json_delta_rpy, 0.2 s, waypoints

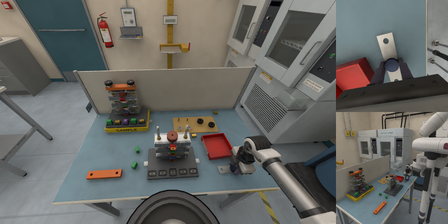R 534 -298 13, 2 0 -100, -99 -15 -2, 35. Base. Camera 252 8 643, 72 7 -69, 9 -100 0

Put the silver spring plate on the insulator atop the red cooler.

{"arm": {"position": {"x": 0.0, "y": 0.0, "z": 11.0}, "grip": 0.21}, "base": {"forward": 0.0, "left": -0.1, "turn_left": 0.0}}
